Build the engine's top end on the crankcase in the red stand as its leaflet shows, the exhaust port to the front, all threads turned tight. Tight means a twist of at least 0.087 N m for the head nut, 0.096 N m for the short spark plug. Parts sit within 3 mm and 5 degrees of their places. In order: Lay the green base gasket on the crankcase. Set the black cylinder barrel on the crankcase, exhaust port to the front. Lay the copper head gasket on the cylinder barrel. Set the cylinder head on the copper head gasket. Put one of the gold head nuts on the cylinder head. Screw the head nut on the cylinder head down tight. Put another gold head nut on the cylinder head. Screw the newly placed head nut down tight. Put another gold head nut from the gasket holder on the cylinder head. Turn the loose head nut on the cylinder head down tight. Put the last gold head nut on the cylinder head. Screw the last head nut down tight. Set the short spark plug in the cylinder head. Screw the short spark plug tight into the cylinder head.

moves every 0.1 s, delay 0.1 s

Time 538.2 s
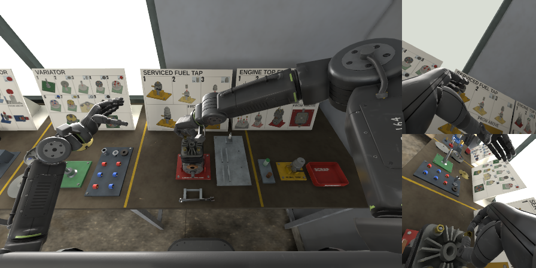C553 R486622337501600500409501541006t516526589i515552592m505536559r492533554l482534548e569541310 L436594343590522538535517408081t513510603i518411604m503411605r489410602l476412586e404614234 E500553

Rt491503500i508497500
Rt494504500i504496500
Rt500506499i500494499
Rt505508498i495491497
Rt507509497i495491496
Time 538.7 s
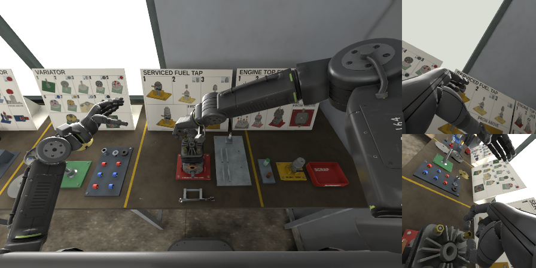C553 R486622337501600500409501541000t506530589i523548592m505536559r492533554l482534548e569541310 L436594343590522538535517408081t513510603i518411604m503411605r489410602l476412586e404614234 E500553

Rt507505499
Rt507505498i497494497
Ri496494496
Rt507506496
hold
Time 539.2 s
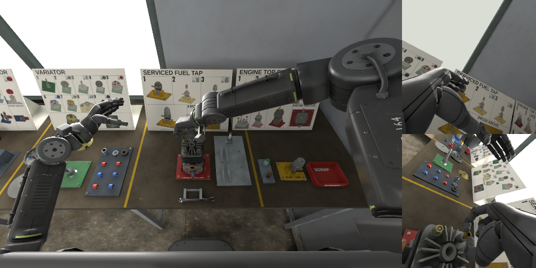C553 R486622337501600500409500541000t509531590i521547593m505536559r492533554l482534548e569541310 L436594343590522538535517408081t513510603i518411604m503411605r489410602l476412586e404614234 E500553

Rt506507495
hold
Rt505508496i499492495
hold
Rt502498500i497502499
